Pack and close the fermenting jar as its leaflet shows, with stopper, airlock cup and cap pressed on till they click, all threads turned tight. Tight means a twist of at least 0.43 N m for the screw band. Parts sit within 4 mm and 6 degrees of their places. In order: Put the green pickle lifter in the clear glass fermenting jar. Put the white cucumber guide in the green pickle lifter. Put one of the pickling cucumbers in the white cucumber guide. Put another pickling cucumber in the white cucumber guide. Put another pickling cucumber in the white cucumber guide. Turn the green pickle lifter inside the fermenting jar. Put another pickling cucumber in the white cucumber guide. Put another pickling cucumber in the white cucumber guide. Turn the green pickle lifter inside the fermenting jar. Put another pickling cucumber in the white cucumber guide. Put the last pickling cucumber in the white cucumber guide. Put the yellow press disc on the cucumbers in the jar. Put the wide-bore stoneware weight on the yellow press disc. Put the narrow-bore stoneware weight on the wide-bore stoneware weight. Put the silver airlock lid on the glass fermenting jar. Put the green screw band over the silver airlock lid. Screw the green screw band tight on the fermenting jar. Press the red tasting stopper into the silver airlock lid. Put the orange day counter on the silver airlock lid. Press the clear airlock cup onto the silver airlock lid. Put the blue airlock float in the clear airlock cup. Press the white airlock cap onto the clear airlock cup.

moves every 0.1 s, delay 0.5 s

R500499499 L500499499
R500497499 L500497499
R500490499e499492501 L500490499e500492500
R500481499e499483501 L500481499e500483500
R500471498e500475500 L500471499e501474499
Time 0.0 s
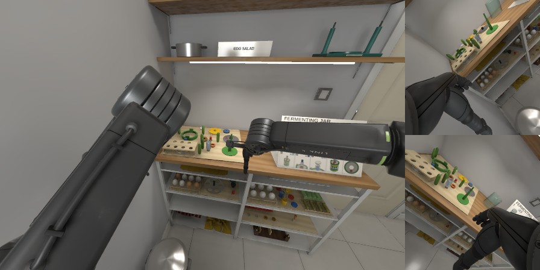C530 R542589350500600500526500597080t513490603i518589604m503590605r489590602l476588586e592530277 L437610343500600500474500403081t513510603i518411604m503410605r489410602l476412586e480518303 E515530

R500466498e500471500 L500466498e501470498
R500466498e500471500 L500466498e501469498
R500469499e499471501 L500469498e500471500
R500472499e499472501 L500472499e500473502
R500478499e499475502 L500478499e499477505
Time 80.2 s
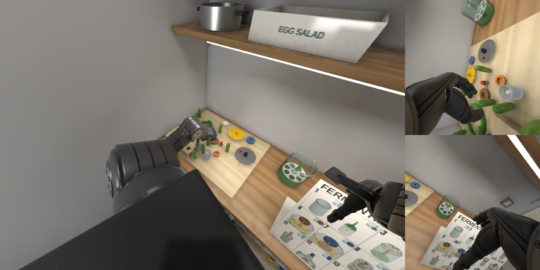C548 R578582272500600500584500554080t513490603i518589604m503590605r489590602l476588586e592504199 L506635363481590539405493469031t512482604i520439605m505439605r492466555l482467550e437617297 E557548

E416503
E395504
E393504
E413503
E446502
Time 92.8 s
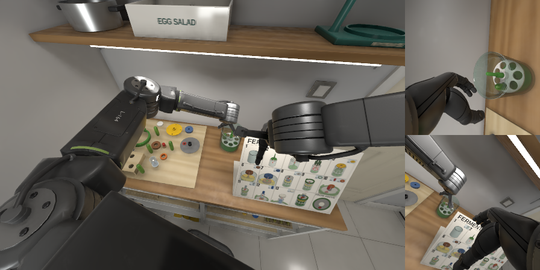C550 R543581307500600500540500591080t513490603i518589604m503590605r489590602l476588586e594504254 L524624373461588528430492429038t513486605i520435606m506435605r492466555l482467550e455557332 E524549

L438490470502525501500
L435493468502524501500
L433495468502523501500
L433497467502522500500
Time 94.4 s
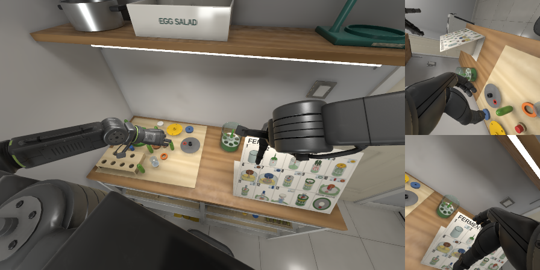C550 R543581308500600500540500591080t513490603i518589604m503590605r489590602l476588586e595504254 L452620340499582557401493509038t513486605i520435606m506435605r492466555l482467550e380560269 E524549

L478533488501499500500
L490524494
hold
hold
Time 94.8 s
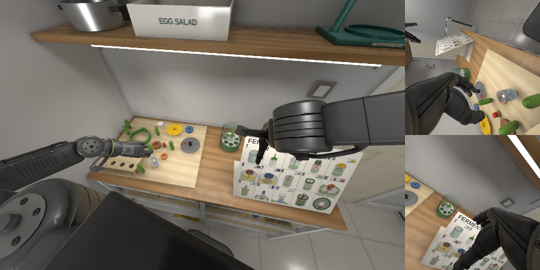C550 R543581308500600500540500591080t513490603i518589604m503590605r489590602l476588586e595504254 L433627332501580560401493510038t513486605i520435606m506435605r492466555l482467550e379562249 E524549

hold
hold
hold
hold
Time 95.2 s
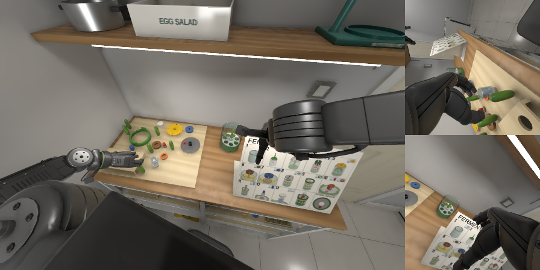C550 R543581308500600500540500591080t513490603i518589604m503590605r489590602l476588586e595504254 L423638328501579561401493509038t513486605i520435606m506435605r492466555l482467550e381568242 E524549

L501499499
hold
hold
L502510499t500493500i500506500m500505500
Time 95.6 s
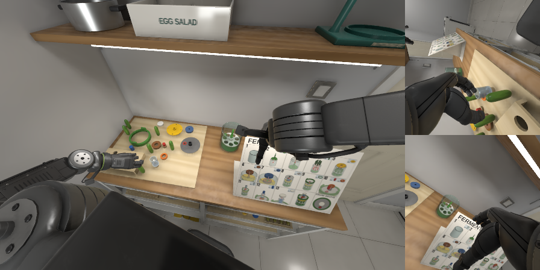C550 R543581308500600500540500591080t513490603i518589604m503590605r489590602l476588586e594504254 L423639327500579561401493509038t513486605i520435606m506435605r492466555l482467550e381568242 E524549

L502520499t500488500i500512500m500511500
L501528499i500512500m500512500
L500529499t500496499i500503499m500502499
L500521498t500494498i499503499m500502499r500500498l500500498
L501512498t500501500i500501500m499500500r499500500l500499500
Lt500497500i500504500m500504500r500500499l500500499
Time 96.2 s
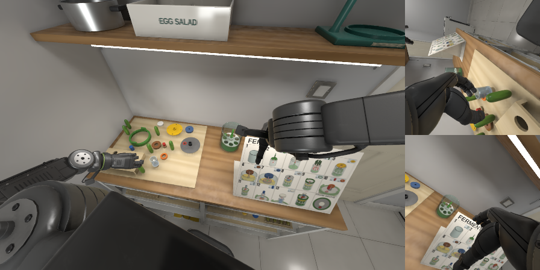C550 R543581308500600500540500591080t513490603i518589604m503590605r489590602l476588586e594504254 L423640327500580561401493509033t513483605i520437606m506437605r492466555l482467550e381569242 E524549

Lt500497500i500505500r500499498l500500498
Lt500497499i500503499r500500497l500500498
Lt500497499i500503499l500500498
Lt500496499m500503499r500500498l500499498
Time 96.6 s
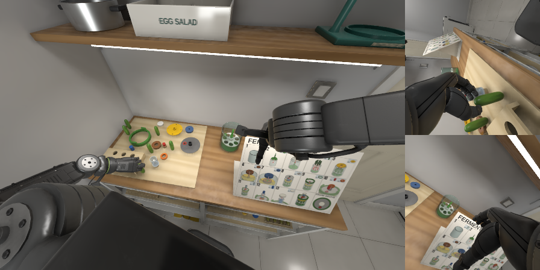C550 R543581308500600500540500591080t513490603i518589604m503590605r489590602l476588586e594504254 L423648327500579561401493509018t513475604i520445605m506444604r492466555l482467550e382573244 E524549

Lr500499499
L500497499t501496499i499501500
L500486499
L501472499
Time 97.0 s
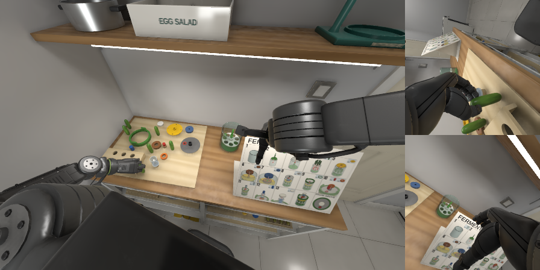C550 R543581308500600500540500591080t513490603i518589604m503590605r489590602l476588586e594504254 L423649327500579561401493509015t513475604i520448605m506446605r492466552l482467548e382574244 E524549

L507457502
L516448506t500496499i500502499r500500499
L531448513t500495499
L545454520500499500500
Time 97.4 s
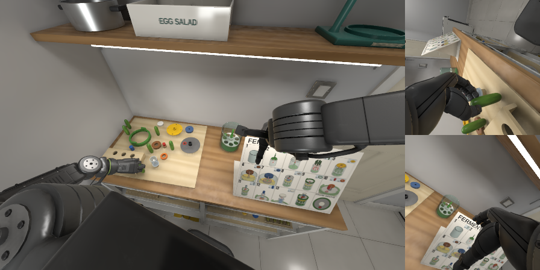C550 R543581308500600500540500591080t513490603i518589604m503590605r489590602l476588586e594504254 L423648327500580561401493509014t513474604i520448605m506447605r492465551l482466546e382573244 E524549

L557460525500499499500i500502500e494476551
L563463527l500500499e498485557
L565465528
L566467527500499498500
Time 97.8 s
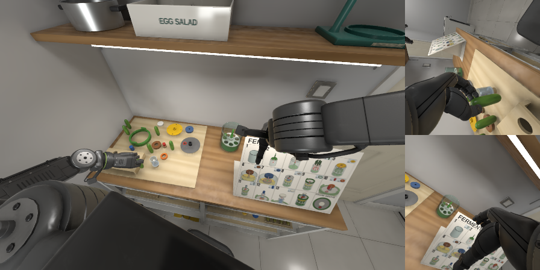C550 R543581308500600500540500591080t513490603i518589604m503590605r489590602l476588586e595504254 L426635329500580561401493509014t513474604i520449605m506447605r492465551l482466546e380565245 E524549

L566470528
L567472528
L568476529500498499500
L568479530
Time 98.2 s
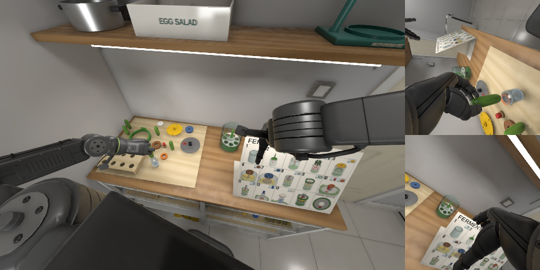C550 R543581308500600500540500591080t513490603i518589604m503590605r489590602l476588586e594504254 L444623337499580560401493508013t513474604i520449605m506447605r492465550l482466545e378559261 E524549

L569482530500498499500
L569483530
L570485530e554482567
L570486530500499498500e559483561
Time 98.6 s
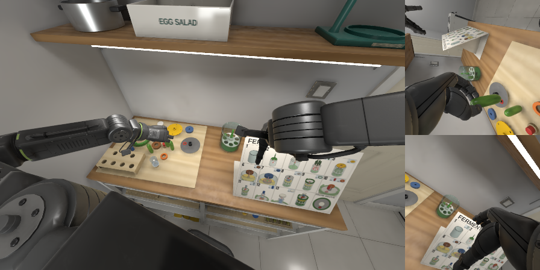C550 R543581308500600500540500591080t513490603i518589604m503590605r489590602l476588586e594504254 L461616346499580560400494508013t513474604i520449605m506447605r492465550l482466545e381558277 E524549

L570488531500498498500
L570490531
L570492531500498499500
L570494531
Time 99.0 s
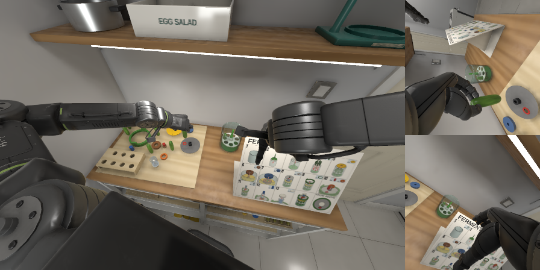C550 R543582307500600500540500591080t513490603i518589604m503590605r489590602l476588586e594504254 L482610355499581559400494506013t513474604i520449605m506447605r492465550l482466545e392553300 E524549

L570496531
L569498530500498499500e573497525
L567502530
L562506527
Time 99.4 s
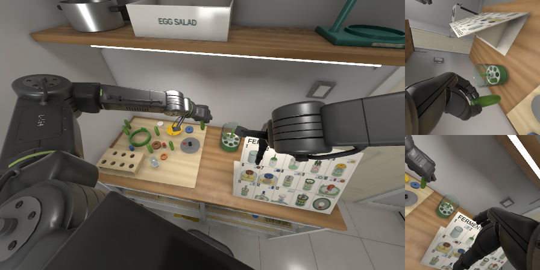C550 R543581307500600500540500591080t513490603i518589604m503590605r489590602l476588586e594504254 L505607367499581559400495504013t513474604i520449605m506447605r492465550l482466545e415548321 E524549

L546515520
L528522512
L511520506
L502513502
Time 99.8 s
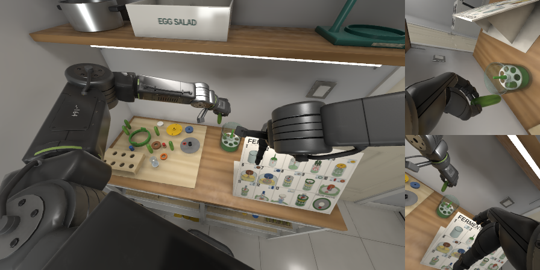C550 R543581307500600500540500591080t513490603i518589604m503590605r489590602l476588586e594503254 L527606376498581558400496503013t513474604i520449605m506447605r492465550l482466545e437547330 E524549

hold
hold
hold
Lt499495499m499504500r500499499
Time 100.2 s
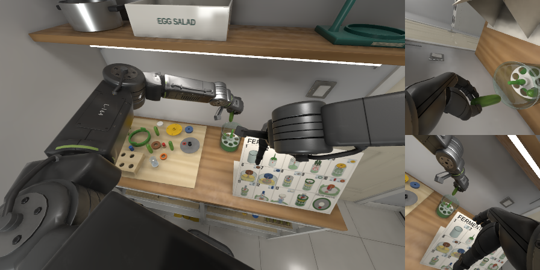C550 R543581307500600500540500591080t513490603i518589604m503590605r489590602l476588586e593503253 L538611382498581558400496502013t513474604i520449605m506447605r492465550l482466545e450550332 E524549

hold
hold
hold
L499499498t499497499i500501500m500503498r500500501
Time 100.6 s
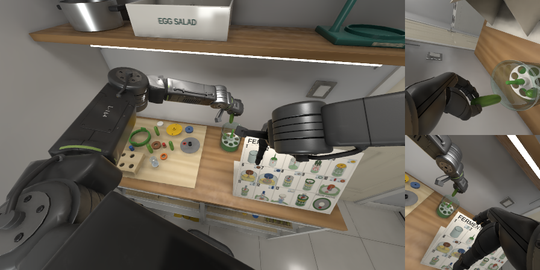C550 R543581307500600500540500591080t513490603i518589604m503590605r489590602l476588586e594503253 L539613382498581559400496502013t513474604i520449605m506447605r492465550l482466545e451551332 E524549

Lt499498499r500501501l501500501
L499499499r500501502l501500502
Lt500498500i500499500m500502499r500501502
Lt500497499i500499500
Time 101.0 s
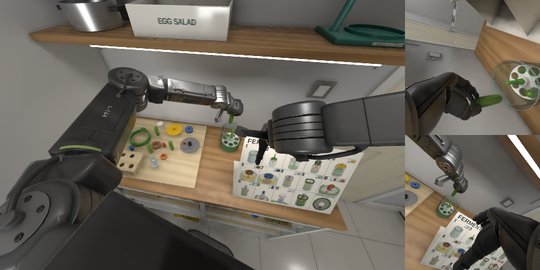C550 R543581307500600500540500591080t513490603i518589604m503590605r489590602l476588586e594503253 L538613382498581559400496502013t513474604i520449605m505447606r492465549l482466545e450551332 E524549

Lt501495499i499502499m500503499
hold
L500501498499501500500r500500499
L500503497498505500500t500496499i500501500
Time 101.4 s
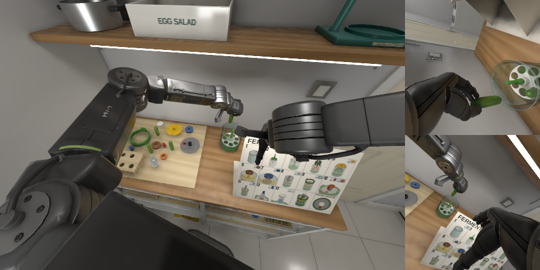C550 R543581307500600500540500591080t513490603i518589604m503590605r489590602l476588586e594503254 L538613382498581559400496502014t512475604i520450605m505447605r492466551l482466546e450551332 E524549

L500505497497508500500
L499505497496510500500
L499511498496511500500
L499519498496511500500
